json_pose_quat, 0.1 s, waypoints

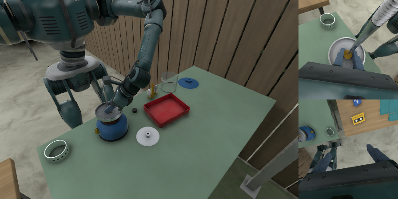R 322 -446 453, 0 0 -100, 0 -100 0, 110. L 407 -17 143, -47 -48 -74, -71 70 0, 25. Base. Camera 858 -179 570, -58 50 -65, 65 76 0
{"right": {"position": [0.322, -0.446, 0.453], "rotation": [0.000, 1.000, 0.000, 0.000], "gripper": 0.110}, "left": {"position": [0.407, -0.017, 0.143], "rotation": [0.332, 0.358, -0.862, 0.139], "gripper": 0.025}, "base": [0.000, 0.000, 0.000]}

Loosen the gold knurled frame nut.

{"right": {"position": [0.323, -0.446, 0.453]}, "left": {"position": [0.407, -0.020, 0.143], "rotation": [0.284, 0.570, -0.739, 0.220], "gripper": 0.019}}
